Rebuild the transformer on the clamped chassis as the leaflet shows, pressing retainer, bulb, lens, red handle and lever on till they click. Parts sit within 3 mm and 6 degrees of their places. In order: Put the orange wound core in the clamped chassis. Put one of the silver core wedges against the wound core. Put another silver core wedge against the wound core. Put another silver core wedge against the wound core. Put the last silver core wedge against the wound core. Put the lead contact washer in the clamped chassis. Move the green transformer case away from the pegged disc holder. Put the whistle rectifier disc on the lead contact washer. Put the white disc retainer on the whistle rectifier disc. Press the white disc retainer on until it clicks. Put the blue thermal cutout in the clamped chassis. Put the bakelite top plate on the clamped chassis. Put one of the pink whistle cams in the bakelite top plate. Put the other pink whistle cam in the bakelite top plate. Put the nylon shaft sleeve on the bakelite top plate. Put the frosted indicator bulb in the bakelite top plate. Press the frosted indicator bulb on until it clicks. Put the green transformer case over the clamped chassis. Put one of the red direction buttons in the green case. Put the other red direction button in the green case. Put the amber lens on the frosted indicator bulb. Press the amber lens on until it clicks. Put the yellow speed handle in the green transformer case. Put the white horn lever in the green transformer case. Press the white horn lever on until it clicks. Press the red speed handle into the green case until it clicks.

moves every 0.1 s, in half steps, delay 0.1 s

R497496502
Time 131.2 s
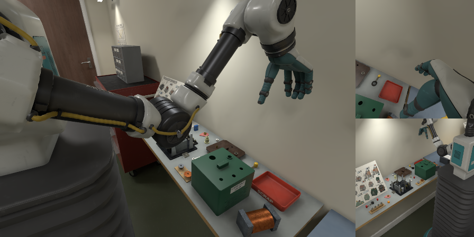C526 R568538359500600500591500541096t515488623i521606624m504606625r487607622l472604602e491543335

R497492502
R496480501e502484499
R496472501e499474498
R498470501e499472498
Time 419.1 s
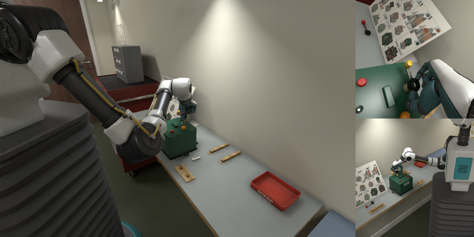C526 R506593439498600500528500596015t517526607i517566608m507545563r490543556l478542551e471562343

R498508501
R496508501
R496510501
R497510500
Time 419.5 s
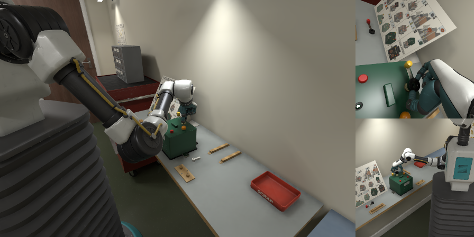C526 R506596439497600500524501597015t517526607i517566608m507545563r490543556l478542551e471562343

R497510500
R497510500500498500500
R498510501
R497496500500500500500
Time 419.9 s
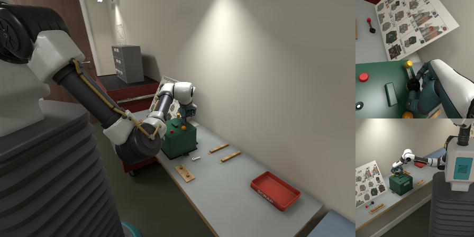C526 R506598439497600500524501597015t517525607i517566608m507545563r490543556l478542551e470563343

R497496500
hold
hold
hold
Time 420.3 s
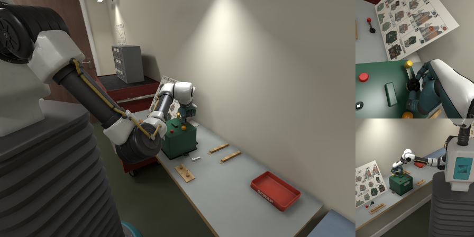C526 R506598439497600500524501597015t517525607i517566608m507545563r490543556l478542551e470563343

hold
R498498501t501520491i504481490
R498502501
R498506501
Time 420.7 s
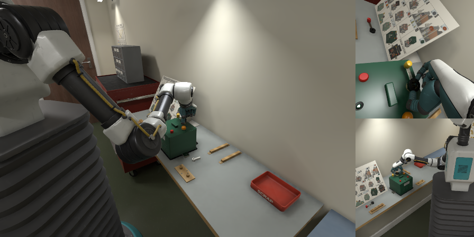C526 R506598439497600500524501597015t516525607i518566608m507545563r490543556l478542551e470563343

R497508500
R499510498
R499508498
R498504501
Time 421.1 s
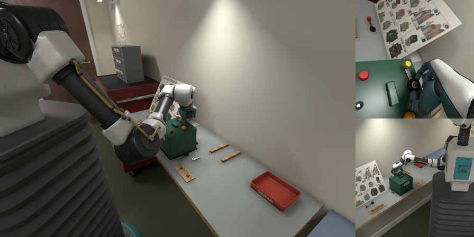C526 R506600439497600500524501597015t515526607i518566608m507545563r490543556l478542551e469563343

hold
hold
R497500500500506500500
R497500500500512500500
